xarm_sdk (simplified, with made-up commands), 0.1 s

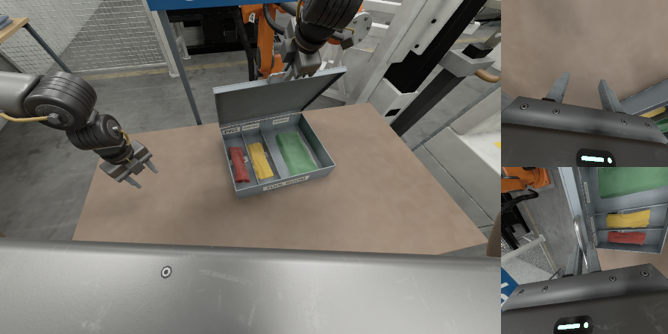R 597 -82 1225, 48 15 -86, -82 -26 -51, 10. L 373 354 1002, 0 0 -100, 84 -53 0, 55. Base. Head 2 58. Camera 119 3 1492, 53 2 -85, 4 -100 0
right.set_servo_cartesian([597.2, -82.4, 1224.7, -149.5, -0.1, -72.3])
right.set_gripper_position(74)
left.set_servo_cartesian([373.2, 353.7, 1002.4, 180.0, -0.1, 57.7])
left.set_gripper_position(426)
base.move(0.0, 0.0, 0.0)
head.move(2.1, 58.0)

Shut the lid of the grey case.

right.set_servo_cartesian([566.3, -92.2, 1203.4, -155.2, 0.0, -72.3])
right.set_gripper_position(53)
left.set_servo_cartesian([373.1, 353.7, 1002.2, 180.0, -0.1, 57.7])
head.move(2.2, 58.1)
